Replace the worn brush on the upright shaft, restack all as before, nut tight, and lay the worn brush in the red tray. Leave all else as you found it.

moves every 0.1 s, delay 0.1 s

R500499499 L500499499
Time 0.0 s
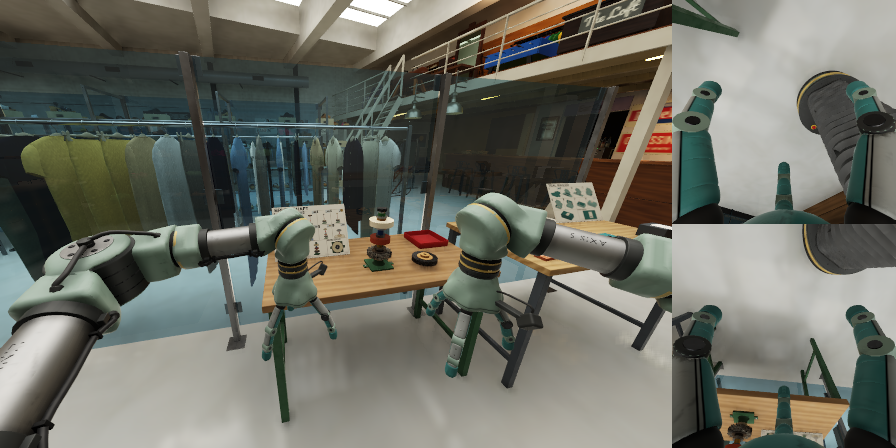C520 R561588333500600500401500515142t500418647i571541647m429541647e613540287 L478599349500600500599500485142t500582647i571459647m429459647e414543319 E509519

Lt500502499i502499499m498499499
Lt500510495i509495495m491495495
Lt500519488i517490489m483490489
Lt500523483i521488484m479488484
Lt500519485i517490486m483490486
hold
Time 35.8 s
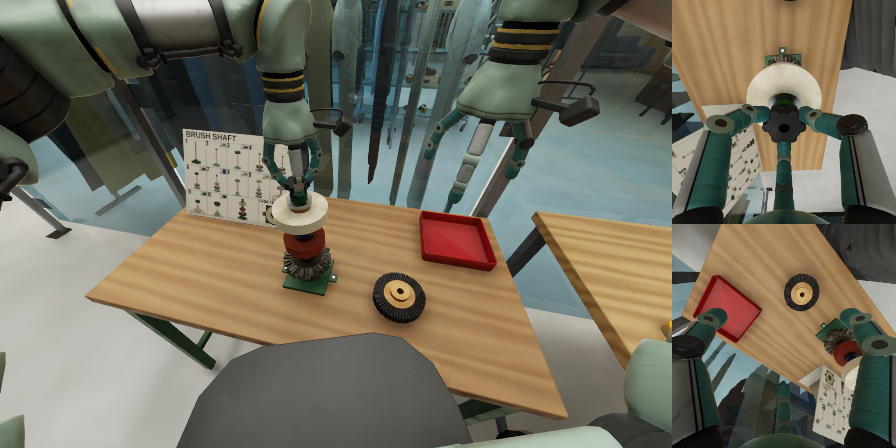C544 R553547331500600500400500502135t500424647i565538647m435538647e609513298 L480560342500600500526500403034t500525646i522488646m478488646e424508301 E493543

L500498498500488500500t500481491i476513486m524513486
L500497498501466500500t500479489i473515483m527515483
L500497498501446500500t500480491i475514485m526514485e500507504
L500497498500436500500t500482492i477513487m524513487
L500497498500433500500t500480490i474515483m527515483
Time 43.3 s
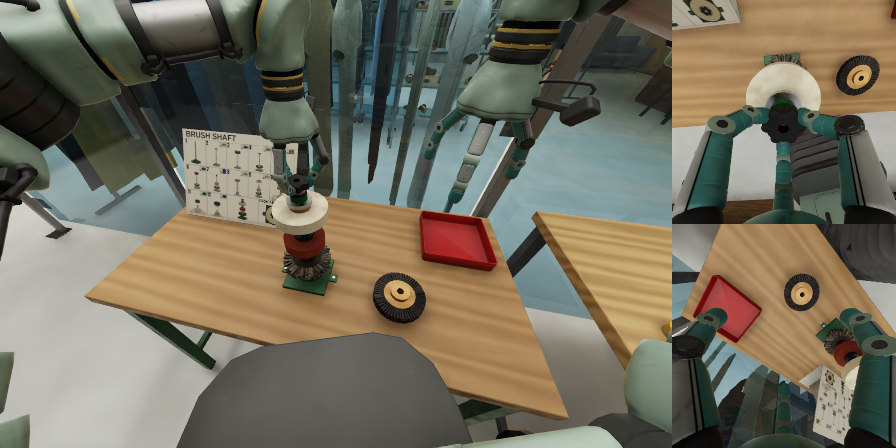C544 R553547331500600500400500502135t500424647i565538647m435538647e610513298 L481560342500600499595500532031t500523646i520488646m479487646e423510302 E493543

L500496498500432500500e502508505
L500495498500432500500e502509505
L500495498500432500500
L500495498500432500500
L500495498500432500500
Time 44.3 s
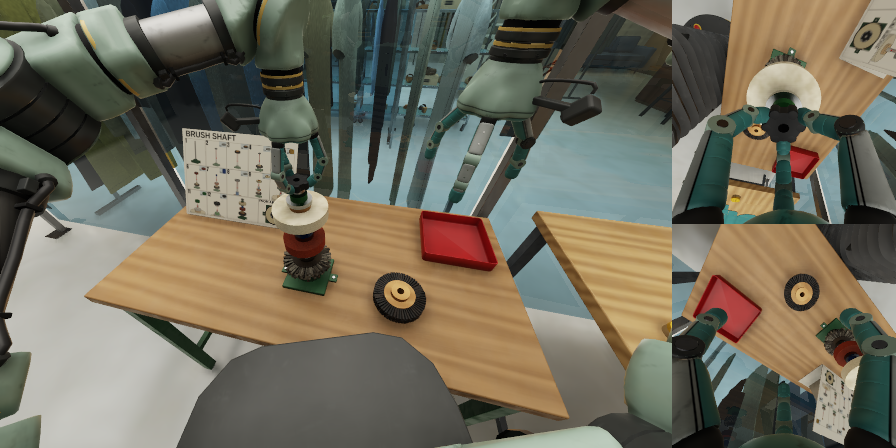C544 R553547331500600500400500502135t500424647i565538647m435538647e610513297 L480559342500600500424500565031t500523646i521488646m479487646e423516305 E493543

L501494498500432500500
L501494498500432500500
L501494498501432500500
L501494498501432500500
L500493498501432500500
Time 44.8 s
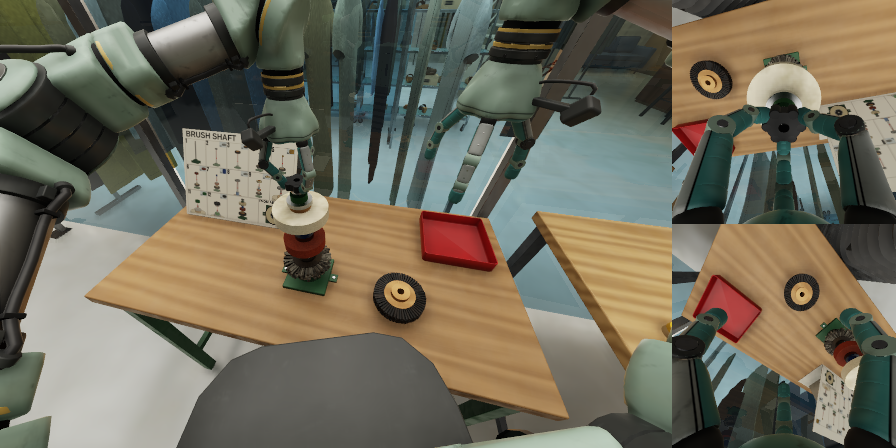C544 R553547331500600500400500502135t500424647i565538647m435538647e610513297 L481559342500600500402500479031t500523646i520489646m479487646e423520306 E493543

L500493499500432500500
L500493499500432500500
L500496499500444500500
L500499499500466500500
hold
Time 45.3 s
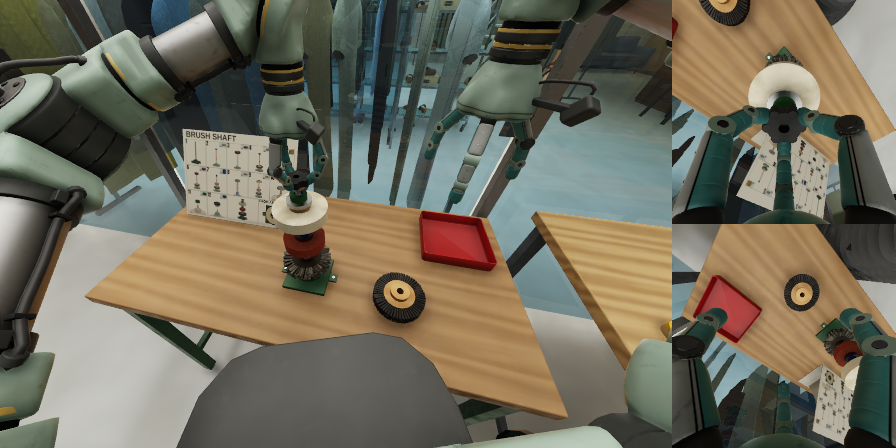C544 R553547331500600500400500502135t500424647i565538647m435538647e609513298 L480558342500600500463500407031t500523646i520488645m478488646e424524308 E493543

hold
hold
L499490498
L499480498
L495475499500504499500i468521476m533522475
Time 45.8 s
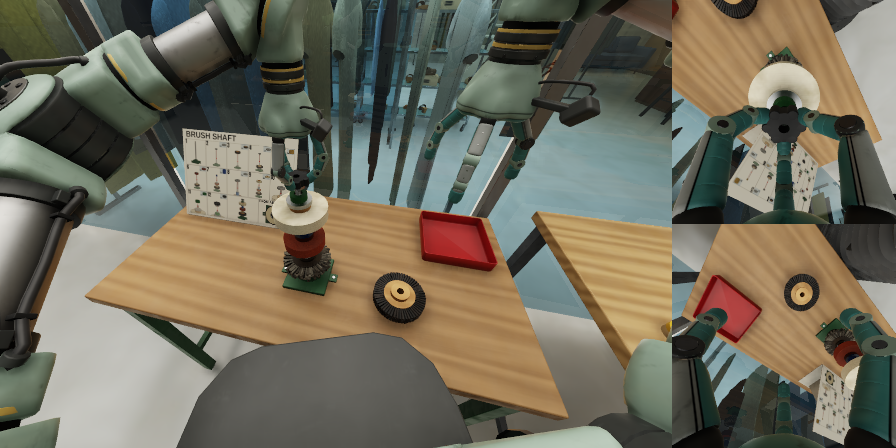C544 R553547331500600500400500502135t500424647i565538647m435538647e610513298 L481555342500600500466500406031t500523646i520488645m478488646e425522308 E493543

R498499498 L490479500500507499500t500477488i473518482m527519481
R490500499 L482488501500513500500t500480491i477516486m523517485
R478503501 L475495502501517500500t500477488i473517482m527519482e485498495
R462506503 L471500502500520500500t500473486i470519479m530520479
R450509504500501500500 L469502503500522500500t500470484i467520476m533522475
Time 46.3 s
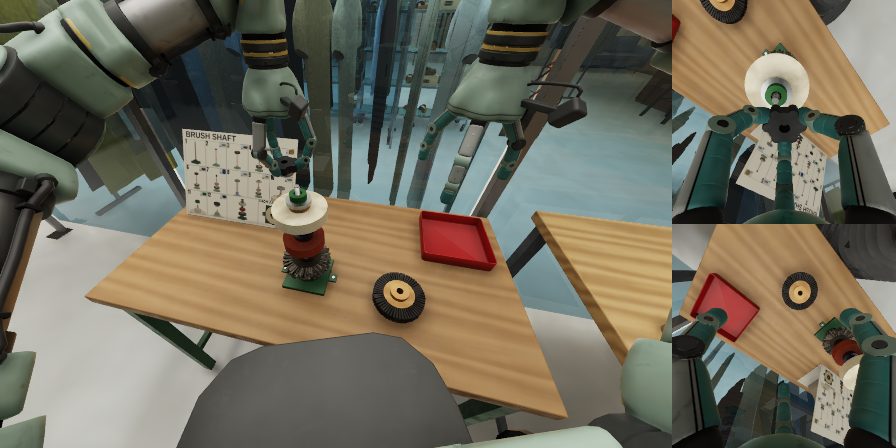C544 R547548332500600500400500502135t500424647i565538647m435538647e605513301 L473550343500600500449500414032t500524646i520488646m478488646e420518305 E493543

R441511505 L469502503500522500500
R438513505500501500500 L470502503500522500500t500473486i470519479m531520478
R436513505500501500500 L470501502500522500500t500476488i474518482m528519481
R436513505 L470501502500523500500t500479490i477516486m524516485
R436513507 L470501502500523500500
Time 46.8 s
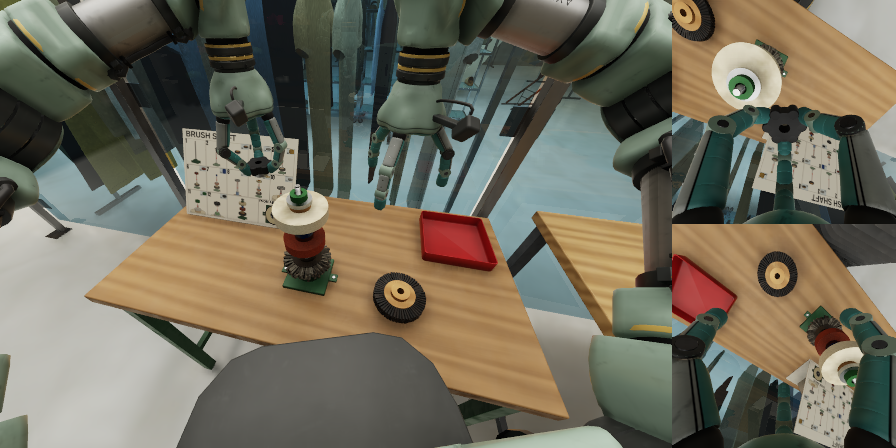C544 R521554334501600500400501503135t500424647i565538647m435538647e585515314 L461552345500600500423500436032t500524646i520489646m478488646e411517301 E493543

R437514508 L470502503500522500500
R437514510 L470502503500522500500
R438514511 L470502503501522500500
R440514512501501501500 L470503502501523500500
R445513511 L469507502500522500500
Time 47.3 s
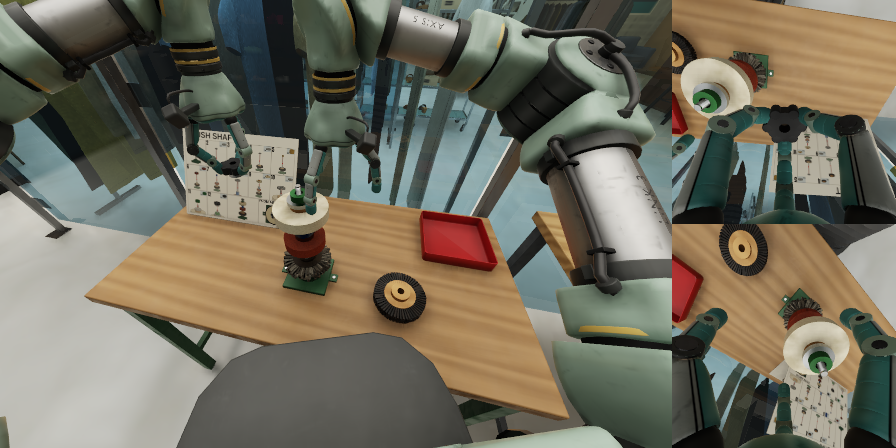C544 R497560338501600499400501504135t500424647i565538647m435538647e565517321 L449553346500600500408500462032t500524646i520489646m478488646e405517297 E493543

R456510508 L468518503500522500500
R469507506 L468532504500520501500i477516486
R483504503 L471546503500517501500
L475555502500512501500
L480561502500507500500
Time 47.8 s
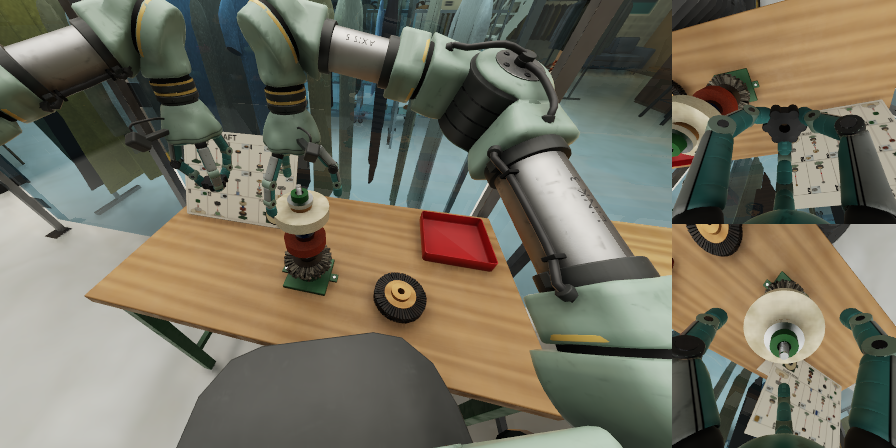C544 R481564342500600500400500504135t500424647i565538647m435538647e547520323 L434568348500600500400500493032t500524646i520489646m478488646e394525293 E493543

L485563501
L487564501
L488564500t500477489i476517484m525518484
L488564500t500478489i477516485m524517484
L488564501t500477488i476517484m525518483
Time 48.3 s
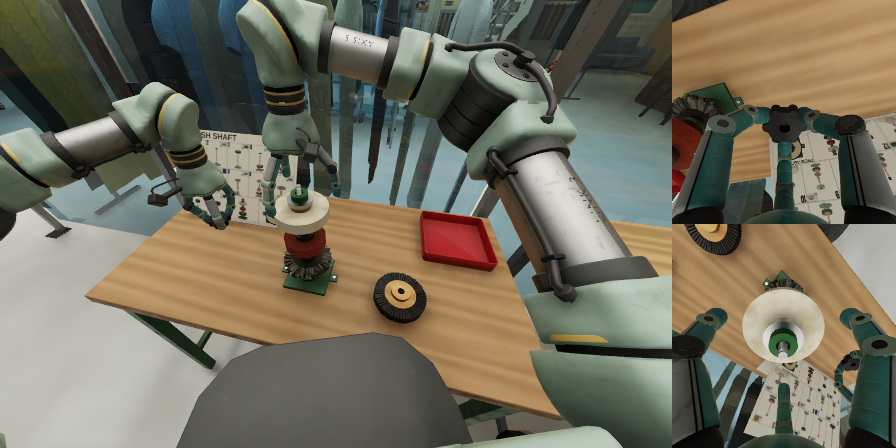C544 R481564342500600500400500504135t500424647i565538647m435538647e547520323 L428593349500600500400500495032t500524646i520489646m478489646e387540293 E493543

L488564501t500478489i477516485m524517484
L488564501t500475488i474518483m527518482
L489562500t500472485i471519479m530519479
L491557500t500470483i468521476m533521476
L494546500
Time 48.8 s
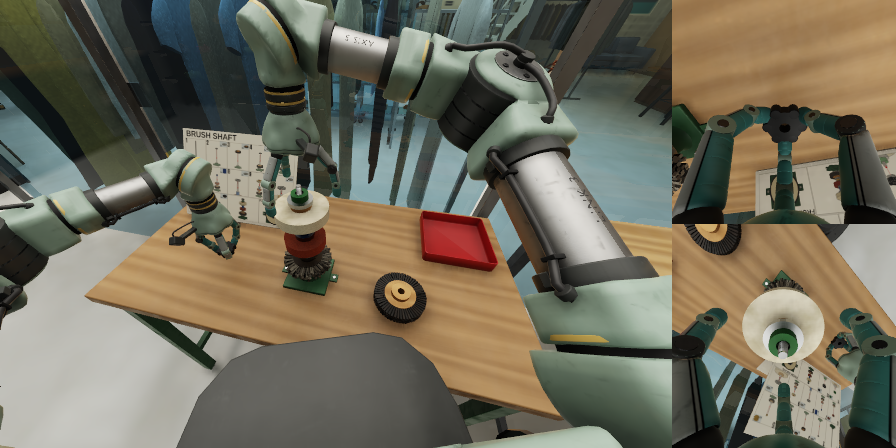C544 R481564342500600500400500504135t500424647i565538647m435538647e547520323 L423624350500600499400500495031t500524646i520489645m478489646e384560291 E493543

L497533499t500477489i475517484m526517484
L500518499t500492497i491506496m509506496
Lt500501500i501500500m499500500
Lt500502500i502499500m498499500
Lt500503500i502499500m497499500
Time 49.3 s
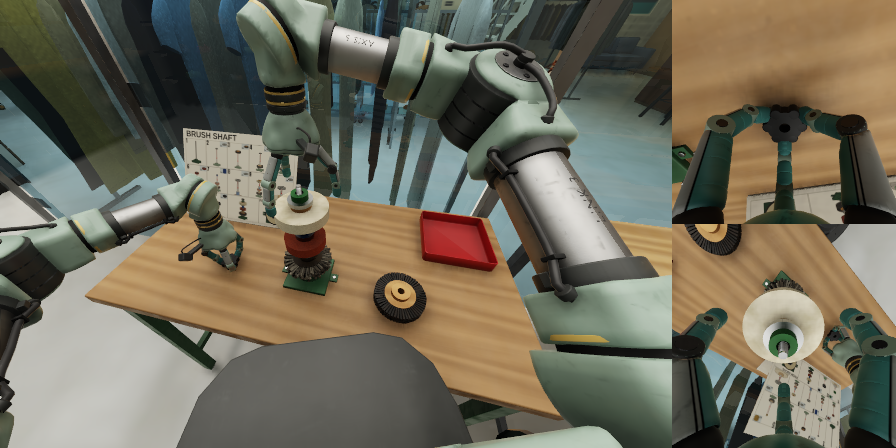C544 R481564342500600500400500504135t500424647i565538647m435538647e547520323 L421633350500600500400500495036t500526646i522488646m477488646e384566291 E493543

Lt500504500i503498500m497498500
Lt500512500i511493500m490494500
Li512492500m492494500
L501498499t500507500i508495500
hold
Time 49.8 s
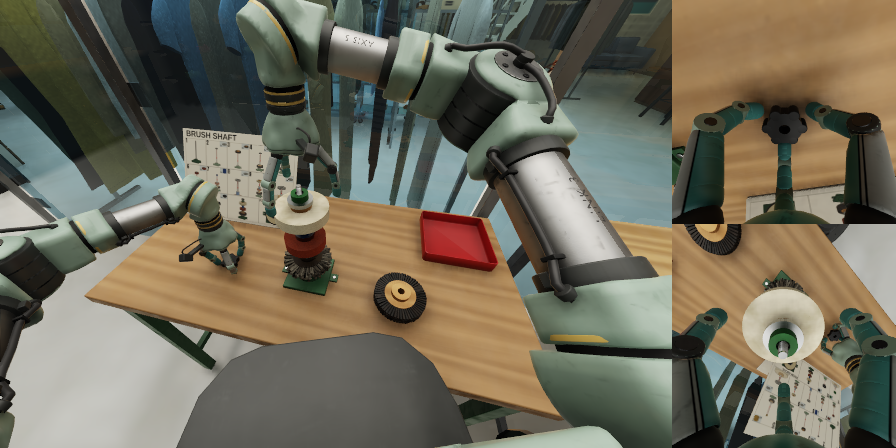C544 R481564342500600500400500504135t500424647i565538647m435538647e547520323 L422634350500600500400500495058t500538646i532482646m468482646e384566290 E493543

hold
hold
hold
L501498499
R503499499 L502498499
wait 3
L501498500
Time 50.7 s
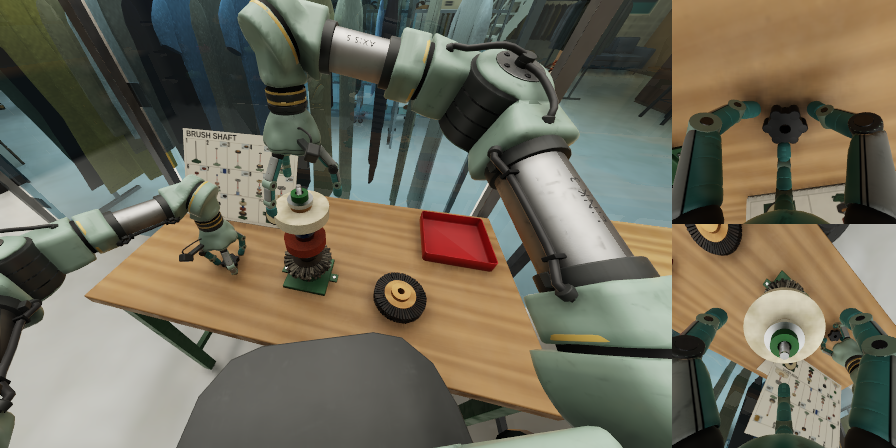C544 R481564342500600500400500504135t500424647i565538647m435538647e548520323 L422634350500600500400500495060t500538646i533481646m467481646e384566290 E493543

hold
R501499499
R501505499 L501498499
R501512499
R501522499
R501527499
R501527499
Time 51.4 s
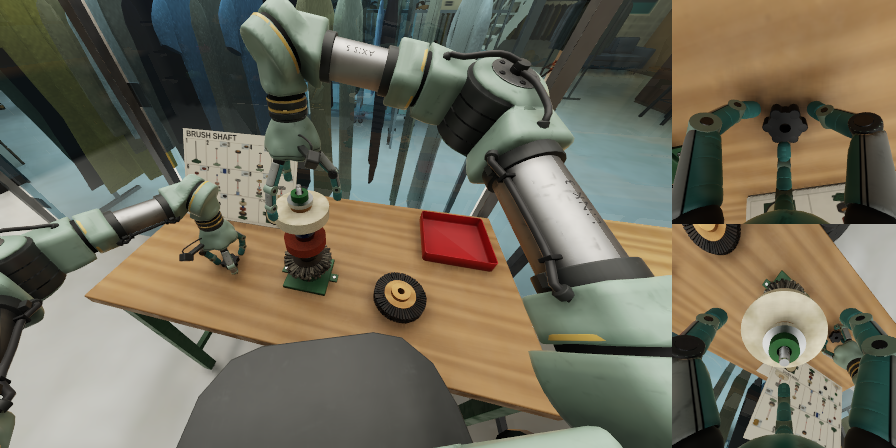C544 R481568342500600500400500504135t500424647i565538647m435538647e548522324 L422633350500600500400500495060t500538646i533481646m467481646e384566291 E493543

R501520499
R501511499
hold
hold
Rt500505500i497498500m503498500
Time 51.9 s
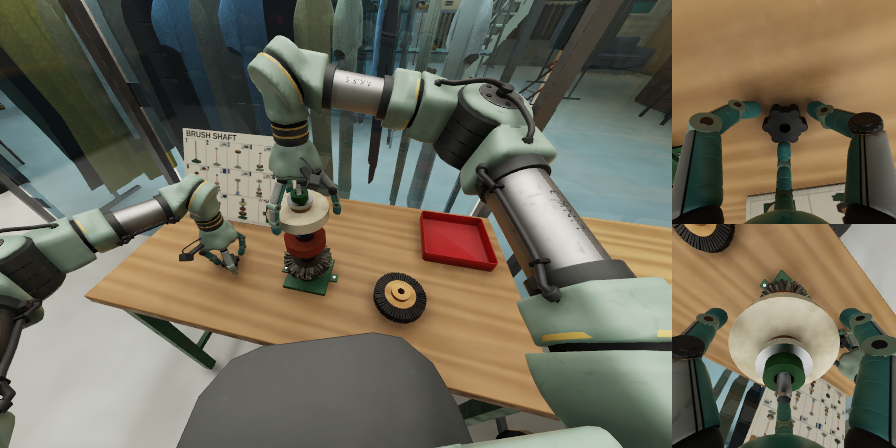C544 R481576342500600500400500504135t500424647i565538647m435538647e549528326 L422633350500600500400500495060t500538646i533481646m467481646e384566291 E493543

Rt500513500i490494500m510494500
Ri490494500m510494500
Rt500509500i490495500m510495500
Rt500502500i499500500m501500500
Rt500502501i489494501m511494501
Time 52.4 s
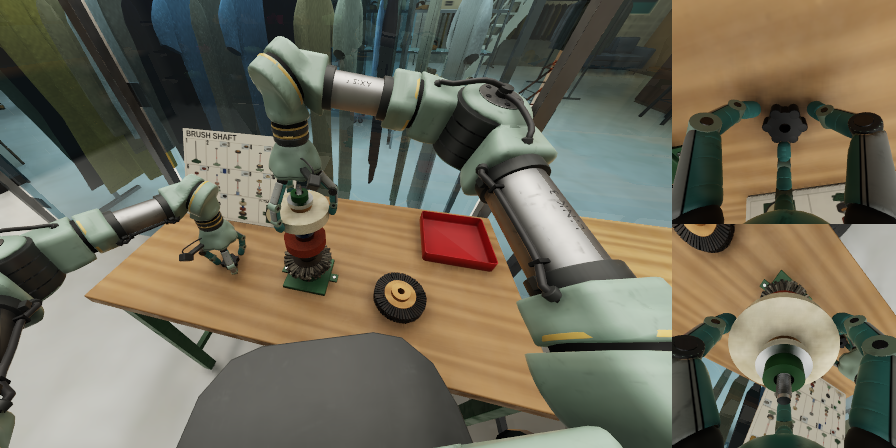C544 R481576342500600500400500504115t500435647i557533647m443533647e549528326 L422633350500600500400500495060t500538646i533481646m467481646e384566291 E493543

Rt500512502i477487500m523487500
Rt500520501i468481498m532481498
R502499499i469483498m531483498
Rt500520501
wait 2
R502489499 L501488499
R502478499 L501476499t500505500i504498500m496497500
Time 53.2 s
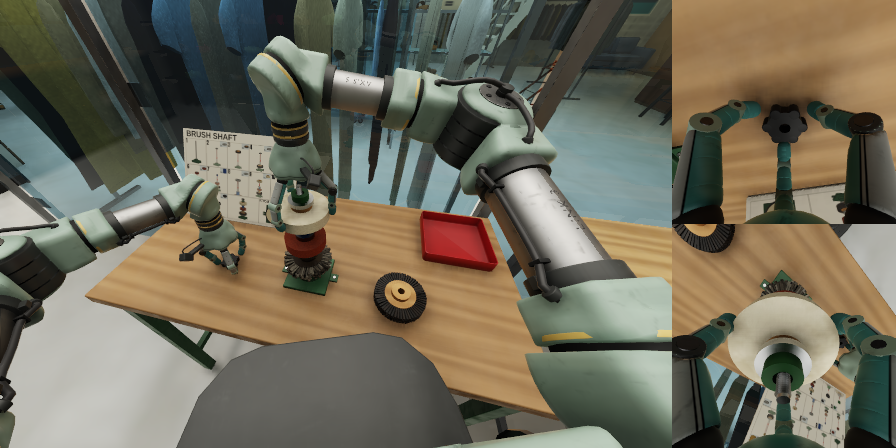C544 R481576342500600500400500504112t500435648i556531647m444531647e549528326 L422633350500600500400500495060t500538646i533481646m467481646e385566291 E493543

R502461499 L501458499t500513500i511493500m488493500
R502450498 L501446498t500521500i518489500m482489500
R502442499 L501436498t500525500i523487500m477487500
R503442499 L502433498t500520500i518490500m482490500
R508448503500501500500 L508433497500501497500
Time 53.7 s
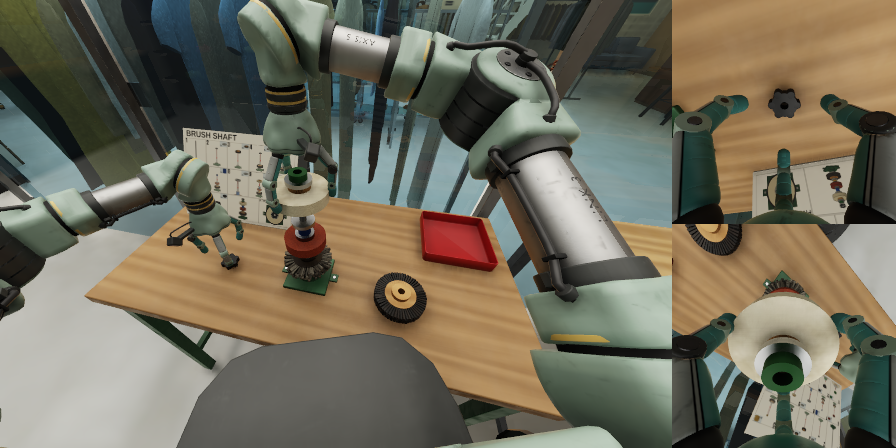C544 R481561342500600500400500504112t500435648i556531647m444531647e547518322 L422617350500600500400500495099t500558647i549471647m451471647e383556290 E493543

R517459508500502500500 L517437496500502494500i505497500
R532475517500505500500 L531448492500503488500m498499500
R545489525500508500500 L545462489499504484500
R556498531500510500500 L555475486499504480500
R559502534500510500500 L560483487500504479500
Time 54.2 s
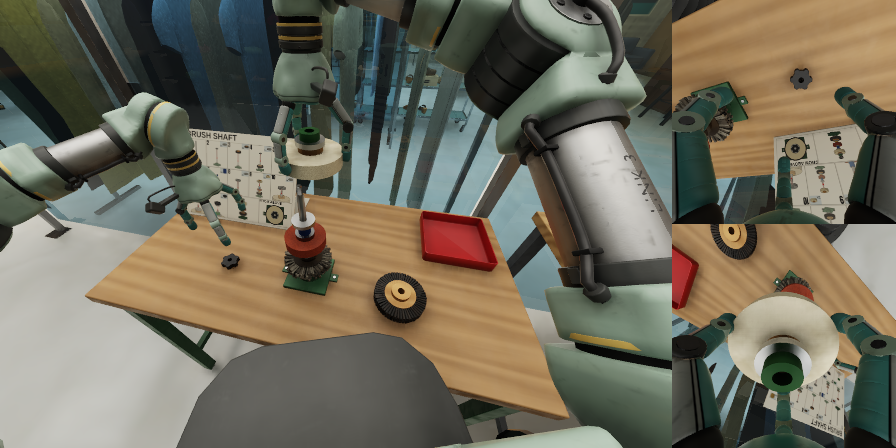C544 R490546347500600500400500509112t500435648i556531647m444531647e551507317 L431592348512599500401512498124t500570647i561465647m440465647e384545291 E493543

R559507533500510500500 L562490487500504481500
R557513532501510500500 L564496488500504485500
R553524529501509500500 L566503490500502490500
R549533527501508500500 L565510493500501495500
R540546521500505500500e527536512 L557517495e533523523
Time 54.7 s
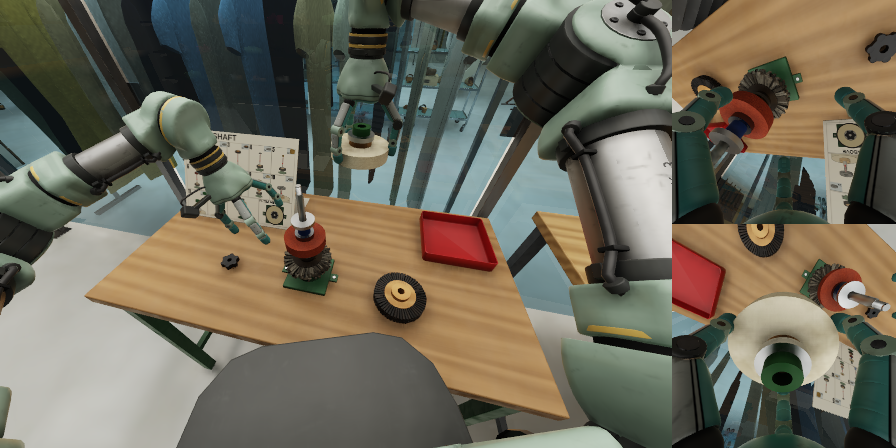C544 R516552363500600500403500525112t500435648i556531647m444531647e569513318 L461589343536593499407536504124t500570647i561465647m439465647e392554298 E493543

R531554517500504500500 L544523497e527523517
R521560511 L526525498500500499500
R514562507 L511523499t500494500i496502500m504502500
R510563504 L502515498t500487500i489506500m510506500
R509565504 Lm510506500
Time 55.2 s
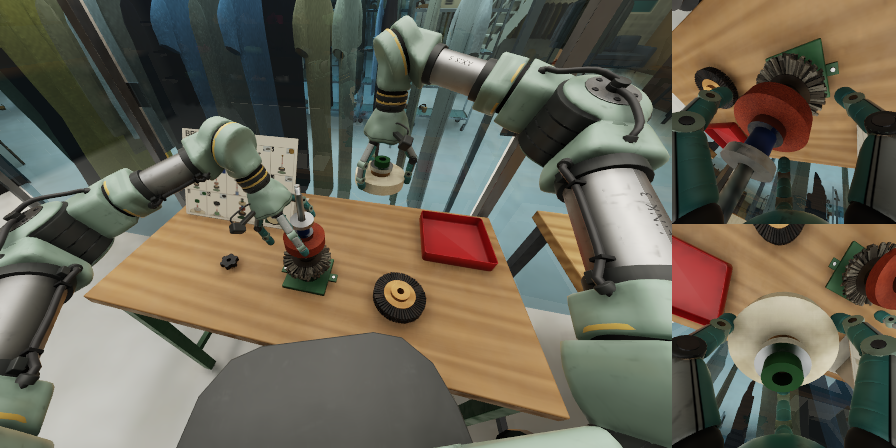C544 R527574369500600500404500530112t500435648i556531647m444531647e578527322 L475598342537593498407537504123t500569647i560465647m440465647e398561302 E493543

R509565504 Li489506500m510506500
R509565504 Lt500497500i501499500m500499500
R509565504 Lt500497500
R509564504 Lt500495500
R508563504 Lt500494500
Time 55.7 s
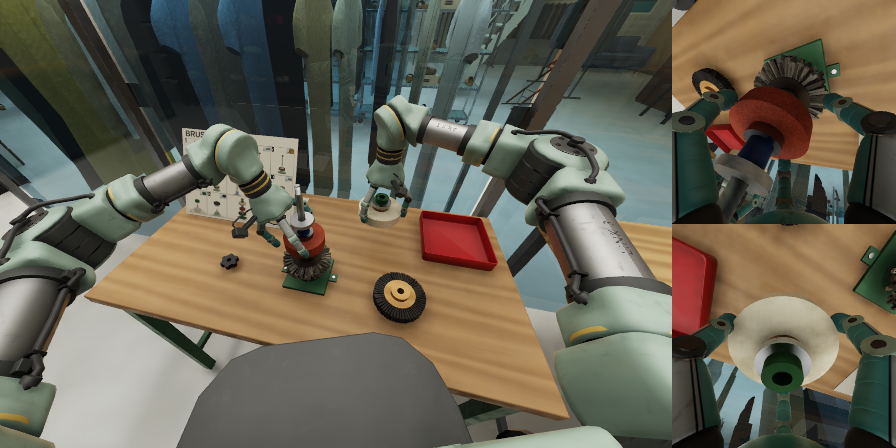C544 R531604372500600500404500530112t500435648i556531647m444531647e583546324 L475600342538593498407538504108t500556647i557468646m444468646e398562302 E493543

R507558503 Lt500494500
R505547501
R503534500t500514501i477487500m523487500 Lt500497500
R501518499t500505501i492495501m508496501
R500507499t500499500i501500500m499500500
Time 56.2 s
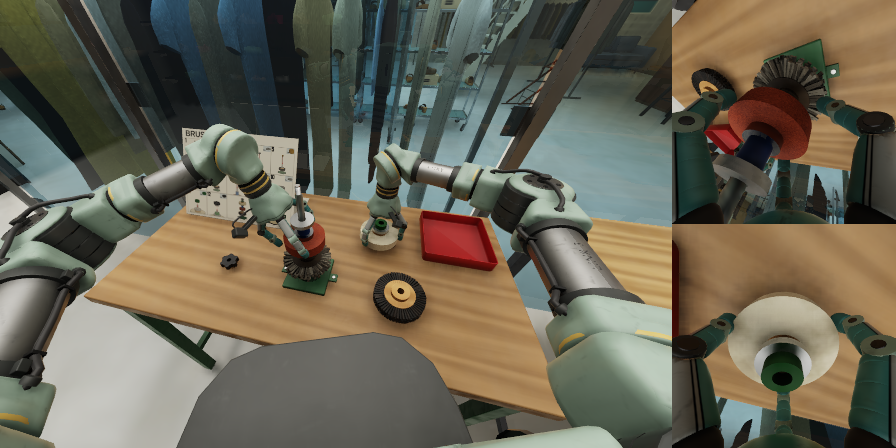C544 R534628374500600500404500530113t500435648i556531647m444531647e584561324 L475600342538593498407538504103t500549647i557467646m444468646e398562302 E493543

Rt500498500i502501500m498501500 Lt500498500
Rt500498500i502502500m497502500 Lt500509500i497502501m502501501
Rt500496500i503502500m497502500 Lt500503500i490506501m510506501
Rt500491499i508506500m492505500 Lt500494499i479512500m521512500
Rt500493499i507505500 Lt500481497i468518497m531518497
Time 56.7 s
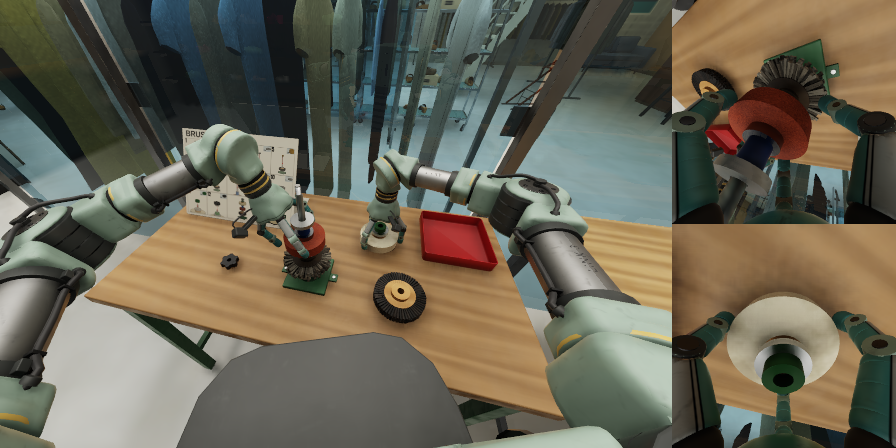C544 R534630374500600500404500530120t500431648i559533647m441533647e583562324 L475600342538593498407538504105t500553647i556468647m445468647e398562302 E493543

Rm495504500 Lt500482497i468517497m532518496
Lt500489498
Lt500493499
Lm532513497
Li468514497
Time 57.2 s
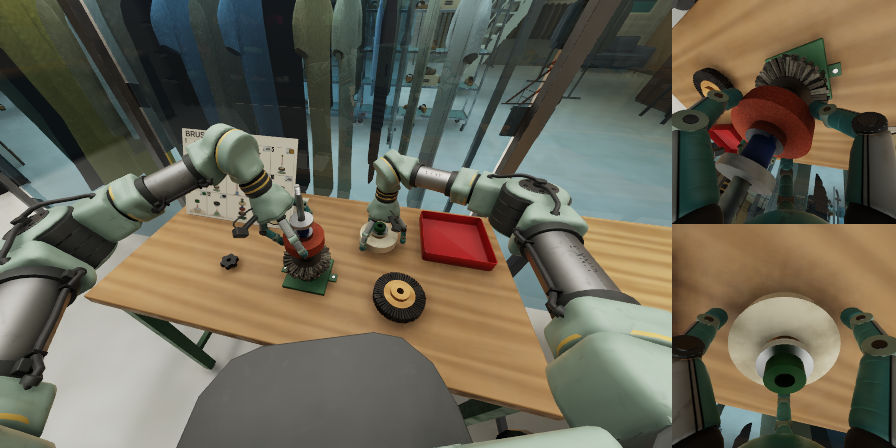C544 R534630374500600500404500530136t500424647i566538647m434538647e583562324 L475599342538593498408538504091t500540646i554473647m446473647e398562302 E493543

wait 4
R497498499
hold
hold
hold
L499493499m533513497
L501484499
L502469499i468513497
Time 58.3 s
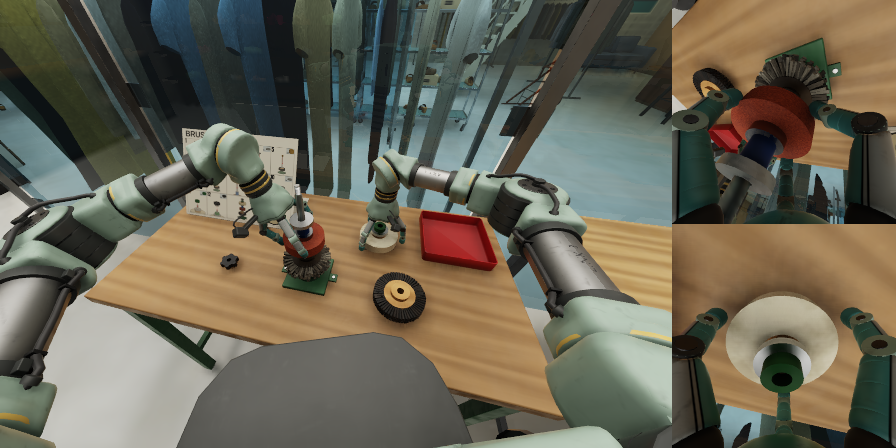C544 R533630374500600500405500530136t500424647i566538647m434538647e583562324 L475599342538593498407538504091t500540646i554473647m446474647e398562302 E493543

R499496498 L501457499i468511497m532511496
R500487498 L501452498501500502500t500491498
R500475498t500496500i503502500m497502500 L501454498501500505500
R500459498t500491498i507505498m493504498 L501462498500500509500
R498449496m493504498 L501469499500500510500i467509497
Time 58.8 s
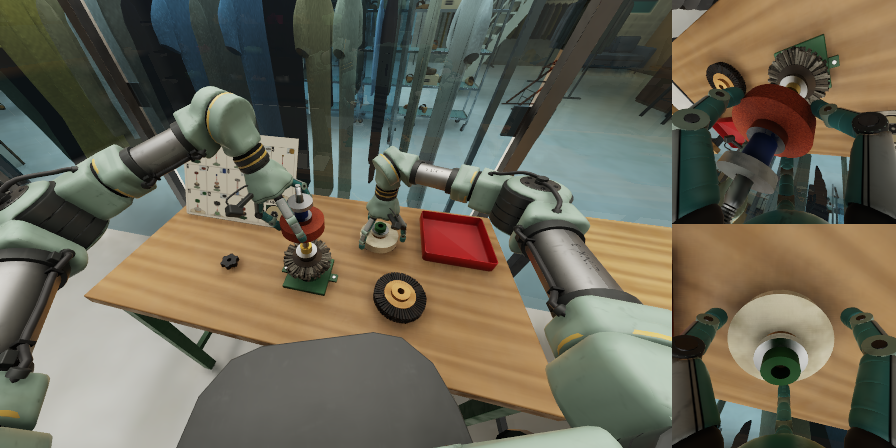C544 R533627374500600500405500530138t500423647i567538647m433538647e584560324 L476584342535594499406535504091t500542646i554475647m447475647e401551304 E493543

R491451486501497504500 L501474499500500511500
R483462473501494509500 L501474498501500511500
R473476458502491514500i501500500 L500471498
R467485450503489517500 L500466499
R463491444503488518500 L499458499m533509496
